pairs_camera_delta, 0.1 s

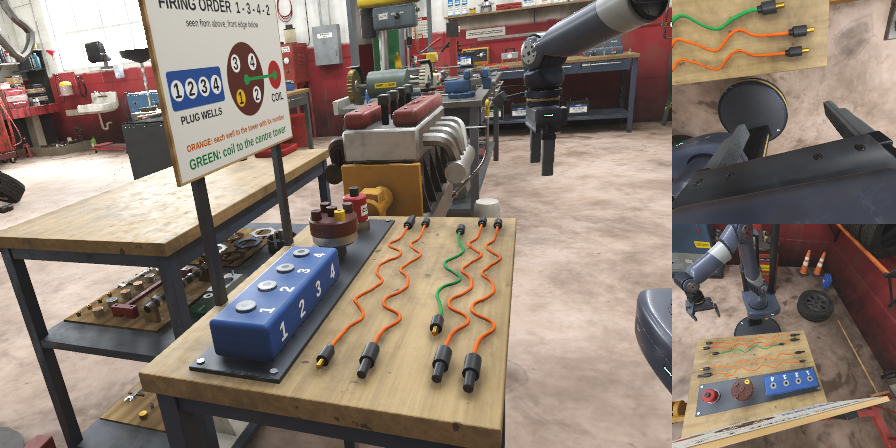R 432 -128 1052, 10 94 32, 17 -33 93, 110. Camera 1221, -10 -94 -32

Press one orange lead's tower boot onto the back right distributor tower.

position x=+2 y=+17 z=+6
